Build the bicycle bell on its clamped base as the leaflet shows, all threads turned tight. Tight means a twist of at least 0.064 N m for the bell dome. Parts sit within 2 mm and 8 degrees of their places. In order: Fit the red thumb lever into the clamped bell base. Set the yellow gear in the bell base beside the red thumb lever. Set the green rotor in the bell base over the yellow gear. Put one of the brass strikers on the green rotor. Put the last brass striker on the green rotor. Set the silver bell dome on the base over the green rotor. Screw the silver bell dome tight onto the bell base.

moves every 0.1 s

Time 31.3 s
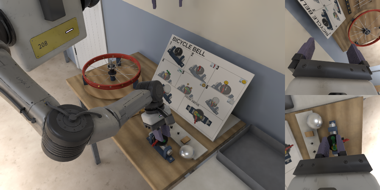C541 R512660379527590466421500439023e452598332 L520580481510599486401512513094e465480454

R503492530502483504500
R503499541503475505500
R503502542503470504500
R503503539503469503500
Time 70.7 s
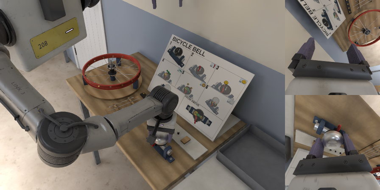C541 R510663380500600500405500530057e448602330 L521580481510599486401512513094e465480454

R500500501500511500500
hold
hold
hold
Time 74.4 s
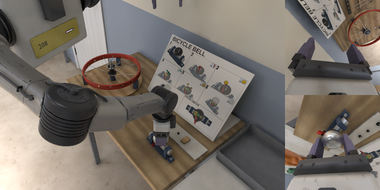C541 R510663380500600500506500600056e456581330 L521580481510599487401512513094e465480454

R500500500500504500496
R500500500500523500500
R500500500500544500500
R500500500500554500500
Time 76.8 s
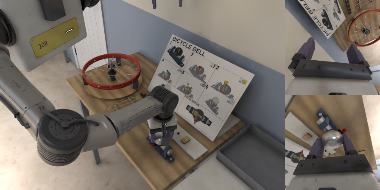C541 R510663380500600500402500480056e449600330 L520580481510599486401512513094e465480454

R500500500500551500510
R500500500500532500500e498504500
R500500500500512500500
hold
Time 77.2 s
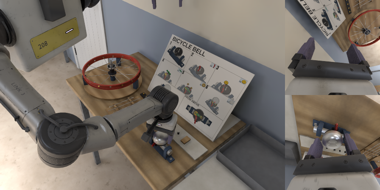C541 R510663380500600500408500539064e448602330 L520580481510599486401512513094e465480454

hold
hold
R500500500500476500500
R500500500500453500500
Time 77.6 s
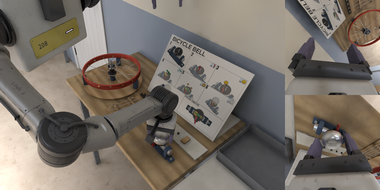C541 R510663380500600500401500516066e448602330 L520580481510599487401512513094e465480454

R500500500500445500500
R499500500500444500500
R500500500500444500500
R500500500500445500500
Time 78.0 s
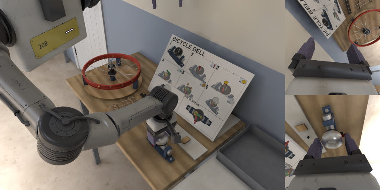C541 R510664380500600500422500437066e450597329 L520580481510599486401512513094e465480454

R500500500500445500500
R500500500500444500500
R500499500500444501500e505487500
R500499499500444501500
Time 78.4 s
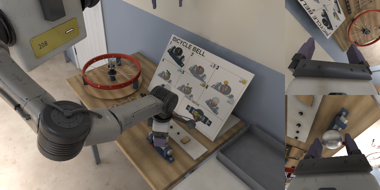C541 R510663380500600500485500401066e452593329 L520580481510599487401512513094e465480454

R500500500500445500500
R500501500500445500500
R500500501500444500500
R501499500500444500500
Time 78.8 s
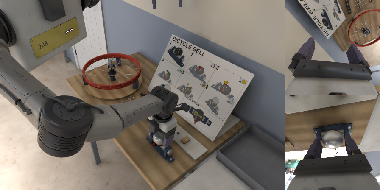C541 R510663380500600500571500430066e453589329 L520580481510599486401512513094e465480454

R500500500500445500500
R500500500500445500500
R500500500500444501500
R500499500500444501500
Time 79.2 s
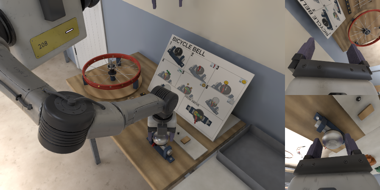C541 R510663380500600500600500507066e455586330 L520580481510599486401512513094e465480454

R500500500500445500500
R499500500500445500500
R500500500500444500500
R501500500500444500500
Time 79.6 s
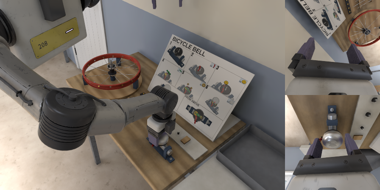C541 R510663380500600500562500579066e455584330 L520580481510599486401512513094e465480454

R500500499500445500500e504491502
R500500500500448501496
R500500500500468500500
R500500500500489500500
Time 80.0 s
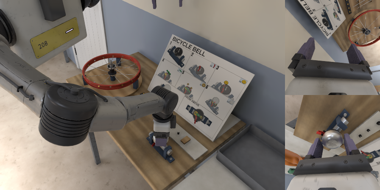C541 R510663380500600500506500600062e456581330 L521580481510599487401512513094e465480454

R499500500500498500496
hold
R500500500500500500496
hold
hold
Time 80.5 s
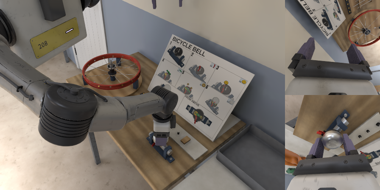C541 R510663380500600500506500600056e456581330 L520580481510599486401512513094e465480454

R500500500500504500500
R500500500500524500496
R500500500500545500500
R500500500500554500500
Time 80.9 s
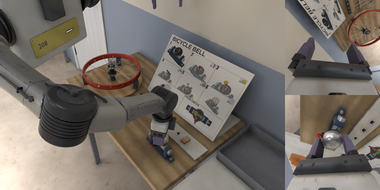C541 R510663380500600500530500595056e456582330 L520580481510599486401512513094e465480454

R500500500500555500500
R500500500500555500500
R500500499500556500500
R500500499500556500500
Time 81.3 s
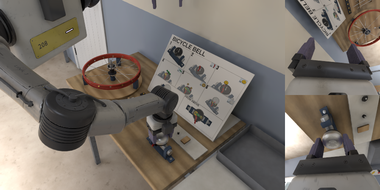C541 R510663380500600500595500532056e455585330 L520580481510599486401512513094e465480454

R500500499500556500500
R500500499500556500500
R499500499500555500500
R499500500500555500500e498504499
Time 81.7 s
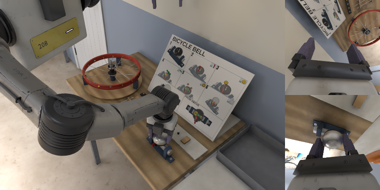C541 R510663380500600500587500451056e454588329 L521580482510599487401512513094e465480454

R499500500500556500500
R499500500500556500500
R500500500500555500500
R500500500500555500500
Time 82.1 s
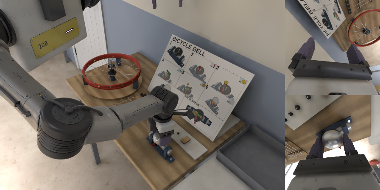C541 R510663380500600500521500402056e452591329 L521580481510599486401512513094e465480454

R500500500500556500500
R500500500500556500500
R500500500500556500500
R500500500500555500500e497507500
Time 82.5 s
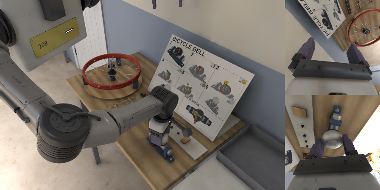C541 R510663380500600500441500420056e451595329 L520580481510599486401512513094e465480454

R500500500500555500506
R500500500500556500500
R500500500500556500500
R500501500500556500500
